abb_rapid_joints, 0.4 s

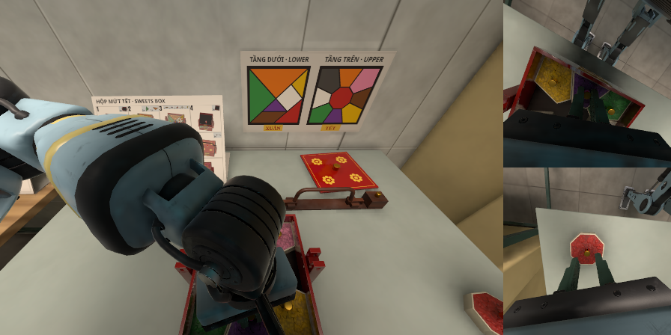R joints 140 113 -101 135 -90 99 4, 270 -479 80, 0 0 -100, -33 94 0, 29. L joints 135 13 -93 130 -72 76 -51, 263 2 109, -15 -5 -99, -27 96 0, 12. Torso joints 343. Base. Head 0 41. Camera 219 0 451, 75 0 -66, 0 -100 0
T_ROB_R: MoveAbsJ [139.9,113.0,-100.5,135.3,-90.2,99.4,3.7], vmax, fine, tool0;
T_ROB_R: g_MoveTo 29.2;
T_ROB_L: MoveAbsJ [135.3,13.5,-92.7,129.5,-72.3,75.9,-50.5], vmax, fine, tool0;
T_ROB_L: g_MoveTo 12.4;
Set_torso [342.8];
Set_base [0.0,0.0,0.0];
Set_head [0.1,41.5];

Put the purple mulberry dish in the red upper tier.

T_ROB_L: MoveAbsJ [134.3,13.3,-93.8,129.7,-74.0,75.3,-50.2], vmax, fine, tool0;
T_ROB_L: g_MoveTo 0.0;
Set_base [-0.2,0.0,0.0];
